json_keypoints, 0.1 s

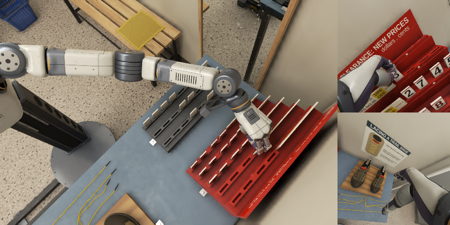R 497 6 506, 0 0 -100, 100 0 0, 96, tips 15 -12 123, 21 106 124, 4 106 125, -13 107 122, -28 104 102. L 648 686 196, 38 0 -92, -92 -1 -38, 0, tips 20 -60 115, 23 -73 128, 3 -68 128, -9 -33 67, -20 -33 62. Base. Camera 713 439 990, -37 10 -92, 55 82 -13
{"right": {"points": [497.5, 6.3, 626.4, 439.4, 6.4, 506.5, 555.4, 6.4, 506.4], "thumb": [14.9, -12.0, 123.1], "index": [21.1, 105.6, 124.2], "middle": [3.9, 106.3, 125.3], "ring": [-12.5, 106.7, 121.6], "little": [-28.1, 104.4, 102.2]}, "left": {"points": [601.9, 686.8, 307.1, 638.3, 686.2, 192.3, 656.8, 686.5, 200.0], "thumb": [19.8, -59.9, 114.8], "index": [23.0, -73.3, 128.2], "middle": [3.4, -68.1, 128.1], "ring": [-9.3, -32.6, 66.9], "little": [-19.8, -33.5, 62.4]}, "base": [0.0, 0.0, 0.000]}

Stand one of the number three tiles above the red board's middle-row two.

{"right": {"points": [497.8, 6.2, 626.3, 439.6, 6.2, 506.4, 555.6, 6.3, 506.2]}, "left": {"points": [601.9, 686.7, 301.1, 638.3, 686.2, 186.3, 656.8, 686.5, 193.9], "thumb": [20.3, -65.5, 110.4], "index": [22.6, -68.8, 128.5], "middle": [3.6, -64.8, 127.1], "ring": [-9.6, -32.6, 67.1], "little": [-18.5, -34.1, 62.7]}, "base": [0.0, -0.1, 0.000]}
